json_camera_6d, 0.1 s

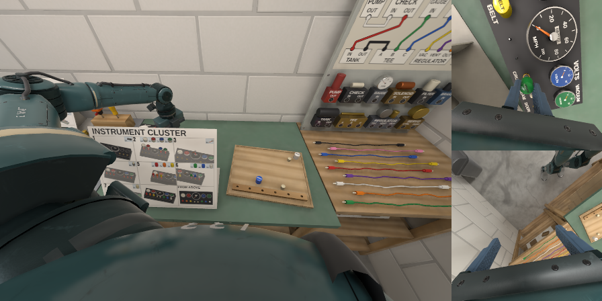R 553 150 43, 0 68 73, -86 -38 35, 110. L -227 -58 698, 0 68 73, 65 -56 52, 24. Base. Head 31 47. Camera 579, 0 -68 -73
{"right": {"position": [0.553, 0.150, 0.043], "rotation": [-0.516, 0.628, -0.583, -0.857, -0.377, 0.352], "gripper": 0.110}, "left": {"position": [-0.227, -0.058, 0.698], "rotation": [-0.761, -0.472, 0.446, 0.649, -0.557, 0.518], "gripper": 0.024}, "base": [0.000, 0.000, 0.000], "head": [0.541, 0.821]}

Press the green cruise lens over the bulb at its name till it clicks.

{"right": {"position": [0.553, 0.150, 0.043], "rotation": [-0.516, 0.628, -0.582, -0.857, -0.377, 0.352], "gripper": 0.110}, "left": {"position": [-0.228, -0.054, 0.701], "rotation": [-0.760, -0.472, 0.446, 0.649, -0.557, 0.518], "gripper": 0.000}, "base": [0.000, 0.000, 0.000], "head": [0.540, 0.820]}
